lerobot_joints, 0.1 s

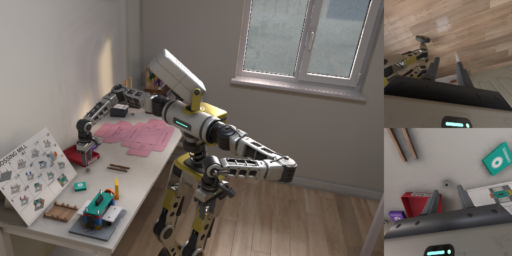R joints 89 85 -110 101 86 -69 -107, 356 -463 75, 0 0 -100, 84 54 0, 44. L joints 75 87 -66 121 95 -98 -55, 330 370 229, 0 -2 -100, 100 0 0, 40. Torso joints 442. Base. Camera 1121 989 1072, -66 -61 -44, -70 72 6
{"right_j1.pos": 89.0, "right_j2.pos": 85.4, "right_j3.pos": -110.4, "right_j4.pos": 100.6, "right_j5.pos": 85.9, "right_j6.pos": -69.1, "right_j7.pos": -106.5, "right_grip.pos": 40, "left_j1.pos": 75.0, "left_j2.pos": 87.0, "left_j3.pos": -65.8, "left_j4.pos": 121.4, "left_j5.pos": 94.9, "left_j6.pos": -97.8, "left_j7.pos": -55.2, "left_grip.pos": 37, "t1.pos": 442.1, "forward.pos": 0.0, "left.pos": 0.0, "turn_left.pos": 0.0}

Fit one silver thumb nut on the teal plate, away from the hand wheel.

{"right_j1.pos": 86.6, "right_j2.pos": 84.8, "right_j3.pos": -111.4, "right_j4.pos": 98.4, "right_j5.pos": 85.7, "right_j6.pos": -65.6, "right_j7.pos": -106.1, "right_grip.pos": 40, "left_j1.pos": 75.0, "left_j2.pos": 86.9, "left_j3.pos": -65.8, "left_j4.pos": 121.4, "left_j5.pos": 94.9, "left_j6.pos": -97.8, "left_j7.pos": -55.2, "left_grip.pos": 37, "t1.pos": 442.1, "forward.pos": 0.0, "left.pos": 0.0, "turn_left.pos": 0.0}
